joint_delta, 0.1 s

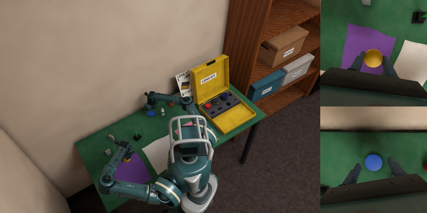R joints 77 44 -87 52 82 -68 21, 617 -413 48, 20 -4 -98, -19 -98 0, 77. L joints 107 29 -113 105 92 -66 53, 466 81 151, 18 -6 -98, -39 -92 -1, 50. Torso joints 430. Base. Camera -316 644 1764, 40 -50 -77, -83 -55 -7

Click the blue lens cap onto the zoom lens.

R497496498497497501502497 L500500500500500500500490 B500500500
